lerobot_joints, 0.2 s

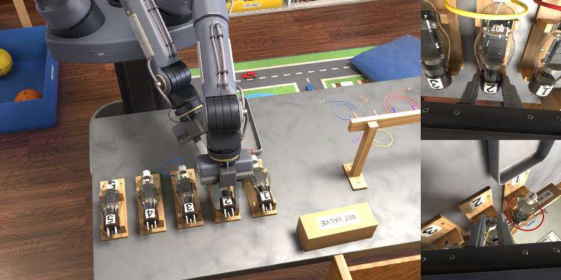R joints -52 78 -30 75 7 -7 51, 626 174 849, 70 35 -62, 0 87 49, 17. L joints -5 73 -12 34 -9 57 4, 748 174 859, 29 0 -96, 1 100 0, 34. Torso joints 502. Camera 1323 52 1768, -64 10 -77, 17 99 -1
{"right_j1.pos": -51.5, "right_j2.pos": 78.1, "right_j3.pos": -30.3, "right_j4.pos": 75.1, "right_j5.pos": 7.0, "right_j6.pos": -6.6, "right_j7.pos": 50.9, "right_grip.pos": 16, "left_j1.pos": -5.1, "left_j2.pos": 73.0, "left_j3.pos": -12.1, "left_j4.pos": 33.9, "left_j5.pos": -9.4, "left_j6.pos": 57.5, "left_j7.pos": 3.9, "left_grip.pos": 31, "t1.pos": 501.7}

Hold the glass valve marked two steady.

{"right_j1.pos": -51.7, "right_j2.pos": 78.6, "right_j3.pos": -31.2, "right_j4.pos": 74.5, "right_j5.pos": 7.6, "right_j6.pos": -6.9, "right_j7.pos": 51.1, "right_grip.pos": 0, "left_j1.pos": -5.0, "left_j2.pos": 73.8, "left_j3.pos": -12.0, "left_j4.pos": 32.3, "left_j5.pos": -9.2, "left_j6.pos": 60.0, "left_j7.pos": 3.9, "left_grip.pos": 0, "t1.pos": 501.7}
